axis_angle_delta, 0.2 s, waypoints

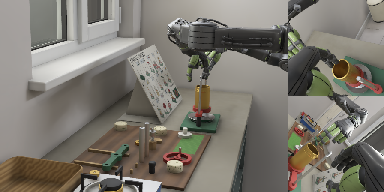R 548 -80 206, 11 58 -80, -15 81 57, 30, tips 15 25 124, 21 69 126, 4 69 125, -12 70 122, -28 72 109. L 494 91 203, 0 0 -100, 21 98 0, 70, tips 15 -4 125, 23 -89 126, 6 -89 126, -10 -40 63, -22 -40 56. Base. Camera -393 1657 588, 57 -78 -25, -80 -60 2

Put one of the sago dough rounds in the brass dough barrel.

right position: 0.0 0.1 0.0; gripper: 3.0; thumb: 0.0 0.0 0.0; middle: 0.0 0.0 0.0; ring: 0.0 0.0 0.0; little: 0.0 0.0 0.0
left position: 0.6 3.4 -0.8; rotation: -0.01 0.00 1.00 16.0; gripper: 6.9; thumb: 0.0 -0.1 0.0; index: 0.0 -0.1 0.0; middle: 0.0 0.0 0.0; ring: 0.0 0.0 0.1; little: 0.1 0.0 0.2
